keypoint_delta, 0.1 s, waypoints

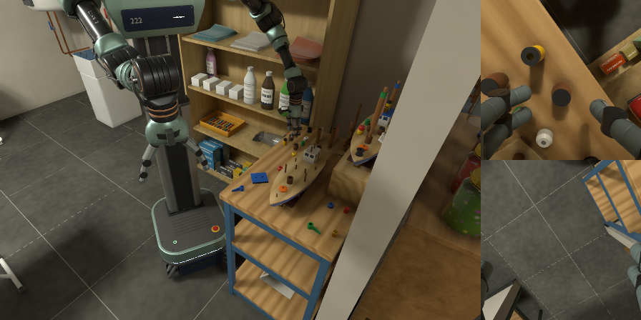R -159 432 511, 0 100 0, 92 0 38, 126, tips 0 -75 146, 12 74 147, -12 74 147. L 252 732 1162, 1 100 -4, -22 4 98, 55, tips 0 37 145, 12 -36 147, -12 -36 147. Base. Camera 785, 0 62 79, 100 0 0

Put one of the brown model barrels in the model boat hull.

R501500500i500500500m500500500 L500515500503499487497501513t500493500i500507500m500507500 B500500500
